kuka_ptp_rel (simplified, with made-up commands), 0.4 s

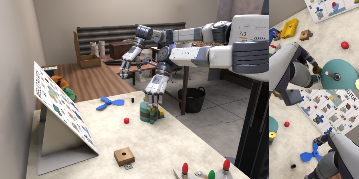R joints 70 64 -63 105 72 -65 20, 581 -290 161, 1 1 -100, 94 34 1, 96, tips 15 -11 124, 23 104 125, 7 104 126, -10 40 66, -21 38 59. L joints 88 0 -100 78 56 -94 112, 590 -58 84, 0 0 -100, -85 -53 0, 9, tips 15 -28 125, 16 -62 126, 6 -43 74, -10 -40 66, -22 -39 59. Torso joints 665. Base. Camera 942 578 462, -36 -85 -38, -92 40 -2

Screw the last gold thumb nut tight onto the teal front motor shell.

R: PTP_REL {A1 -0.26, A2 -0.03, A3 -0.13, A4 -0.04, A5 -0.22, A6 0.31, A7 0.04}
L: PTP_REL {A1 1.14, A2 7.96, A3 -1.72, A4 9.20, A5 -3.61, A6 16.07, A7 -19.04}
L: GRIP(0.0)
L: SET_thumb({thumb_x 0.9, thumb_y -14.7, thumb_z -3.8})
L: SET_index({index_x 1.5, index_y 10.1, index_z -4.3})
L: SET_middle({middle_x 0.2, middle_y -0.1, middle_z -3.6})
L: SET_ring({ring_x 0.0, ring_y 0.1, ring_z -4.0})
L: SET_little({little_x 0.8, little_y -0.6, little_z -3.2})
SET_torso({t1 2.6})
